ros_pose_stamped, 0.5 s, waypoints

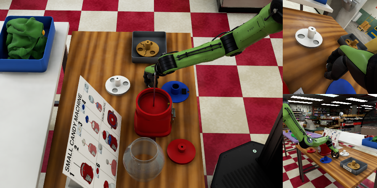R 439 -456 18, 5 12 -99, 5 -99 -12, 33, tips 15 22 125, 25 70 126, 6 70 125, -10 44 55. Base. Camera 991 616 1406, -27 -58 -77, -91 42 1
pose: {position: {x: 0.4386, y: -0.4563, z: 0.0176}, orientation: {x: -0.998, y: -0.024, z: -0.024, w: 0.061}}
gripper: {position: 0.0327}
thumb: {thumb_x: 0.0146, thumb_y: 0.0221, thumb_z: 0.1246}
index: {index_x: 0.0246, index_y: 0.0695, index_z: 0.1258}
middle: {middle_x: 0.0062, middle_y: 0.0701, middle_z: 0.1252}
ring: {ring_x: -0.0101, ring_y: 0.0435, ring_z: 0.0553}
base: {forward: 0.0000, left: 0.0000, turn_left: 0.000}

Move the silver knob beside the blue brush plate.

pose: {position: {x: 0.4386, y: -0.4563, z: 0.0187}, orientation: {x: -0.997, y: -0.024, z: -0.024, w: 0.062}}
gripper: {position: 0.0429}
thumb: {thumb_x: 0.0145, thumb_y: 0.0170, thumb_z: 0.1246}
index: {index_x: 0.0238, index_y: 0.0771, index_z: 0.1248}
middle: {middle_x: 0.0062, middle_y: 0.0782, middle_z: 0.1250}
ring: {ring_x: -0.0100, ring_y: 0.0410, ring_z: 0.0645}
